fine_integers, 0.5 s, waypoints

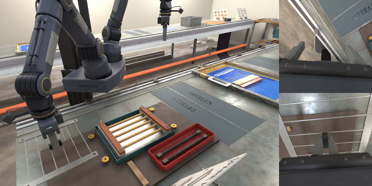R 82 -669 116, 0 0 -100, -67 74 0, 13. L 442 57 330, 0 0 -100, 0 -100 0, 110. Base. Camera 440 -1064 544, -13 87 -48, 99 13 -3
8209,-66898,11608,11252,-29326,6,1339,44188,5680,33041,-31398,1,30,11000,0,0,0

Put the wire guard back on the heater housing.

16386,-60311,12027,18475,-25423,61,2,44199,5697,33038,-31411,1,14,11000,4,-1,2
